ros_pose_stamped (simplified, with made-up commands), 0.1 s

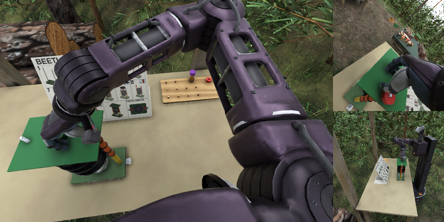R 320 119 291, 0 1 -100, 17 99 1, 35, tips 13 19 104, 20 65 105, 5 68 106, -8 33 55, -18 33 50. Base. Camera 115 -29 631, 51 -20 -84, -37 -93 0
pose: {position: {x: 0.3202, y: 0.1195, z: 0.2911}, orientation: {x: 0.086, y: 0.996, z: 0.004, w: 0.002}}
gripper: {position: 0.0350}
thumb: {thumb_x: 0.0133, thumb_y: 0.0192, thumb_z: 0.1037}
index: {index_x: 0.0199, index_y: 0.0654, index_z: 0.1051}
middle: {middle_x: 0.0053, middle_y: 0.0680, middle_z: 0.1059}
ring: {ring_x: -0.0080, ring_y: 0.0332, ring_z: 0.0550}
little: {little_x: -0.0178, little_y: 0.0326, little_z: 0.0502}
base: {forward: 0.0000, left: 0.0000, turn_left: 0.000}

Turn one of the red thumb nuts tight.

pose: {position: {x: 0.3183, y: 0.1040, z: 0.2913}, orientation: {x: 0.085, y: 0.996, z: 0.003, w: 0.001}}
gripper: {position: 0.0416}
thumb: {thumb_x: 0.0124, thumb_y: 0.0136, thumb_z: 0.1043}
index: {index_x: 0.0201, index_y: 0.0654, index_z: 0.1051}
middle: {middle_x: 0.0053, middle_y: 0.0693, middle_z: 0.1057}
ring: {ring_x: -0.0080, ring_y: 0.0333, ring_z: 0.0548}
little: {little_x: -0.0176, little_y: 0.0327, little_z: 0.0495}
base: {forward: 0.0002, left: 0.0000, turn_left: 0.000}
